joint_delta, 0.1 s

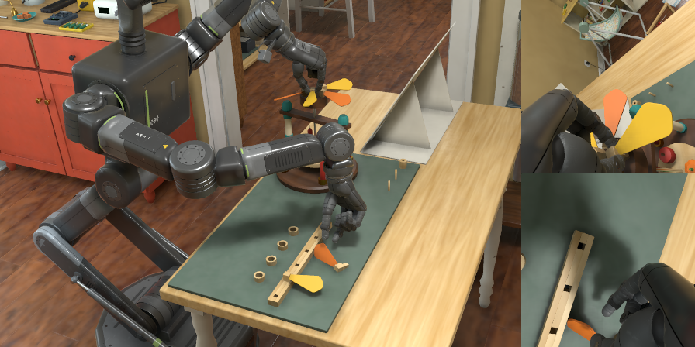R joints 88 12 -75 53 -113 92 148, 617 -138 57, -10 -63 -77, 34 71 -62, 11, tips 15 28 124, 15 66 125, 7 43 74, -10 40 66, -22 39 59. L joints 142 28 -112 113 88 -94 88, 461 147 274, -4 27 -96, -96 -29 -4, 1, tips 16 -34 124, 17 -56 126, 6 -45 63, -10 -43 56, -22 -42 51. Torso joints 211. Base. Camera 1084 -1247 955, -42 74 -52, 89 45 -8

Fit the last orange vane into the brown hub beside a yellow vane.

R493509499508498495500501t500500500i500500500m500500500r500500500l500500500 L497499499502497502504499t503485495i502515495m500500500r500500500l501501501
